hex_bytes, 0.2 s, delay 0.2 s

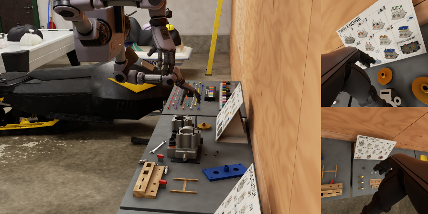R -11 301 1350, -35 89 29, 61 46 -64, 96, tips 15 -12 123, 26 105 124, 5 106 125, -16 106 122, -40 102 103. L 170 754 2201, 1 100 -1, -97 0 -25, 96, tips 15 12 123, 26 -106 124, 5 -106 125, -11 -41 66, -27 -38 59. Base. Camera 1753, -1 33 94, 100 2 0

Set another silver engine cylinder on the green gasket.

8008008008008008000008008008008008008008008008008008008008008008007AE85A8927EC7FAB62000800800800800800800800800800800800800800800800800800800
